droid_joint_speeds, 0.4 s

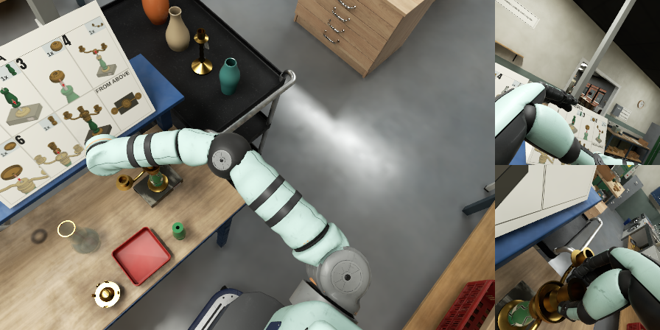R joints 103 32 -116 58 136 -113 173, 574 -235 1082, 0 0 -100, -12 -99 0, 21, tips 13 22 105, 21 56 106, 5 55 106. L joints 34 68 8 112 132 -47 65, 432 228 1434, -3 -100 -6, -96 4 -27, 81, tips 13 10 103, 18 -89 104, 3 -89 105. Torso joints 357. Base. Camera 188 -22 1952, 17 -39 -91, -80 -59 11

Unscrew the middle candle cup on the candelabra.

[0.00, 0.00, 0.00, 0.00, 0.00, 0.00, 0.00, 0.96, 0.003, 0.032, -0.012, -0.003, -0.024, -0.006, 0.000, -0.021, -0.005, 0.00, 0.00, 0.00, 0.00, 0.00, 0.00, 0.00, 0.00, 0.000, 0.000, 0.000, 0.000, 0.000, 0.000, 0.000, 0.000, 0.000, 0.000, 0.000, 0.000, 0.000]
